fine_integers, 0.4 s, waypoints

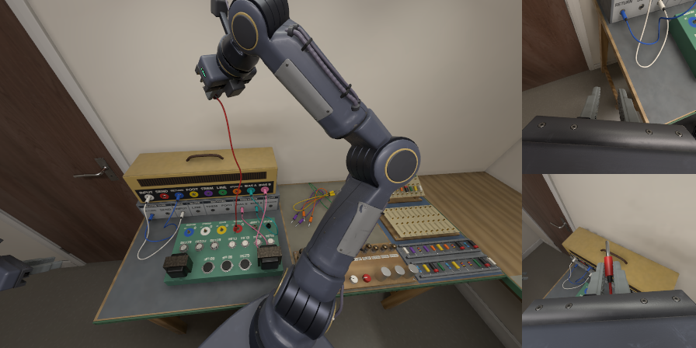R 470 -261 625, 79 2 -61, 2 -100 0, 13. L 649 310 174, 30 -52 -80, -86 -51 0, 28. Base. Head -40 41. Camera 38 -54 760, 58 -49 -66, -64 -77 0
47023,-26139,62522,-28125,-360,-13796,1259,64910,31016,17434,23572,-13457,7830,2761,0,0,0,-6979,7154

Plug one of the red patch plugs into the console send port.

52025,-17067,50166,-29188,566,-11922,0,64906,31044,17421,23575,-13462,7826,2761,7,-3,5,-6974,7154
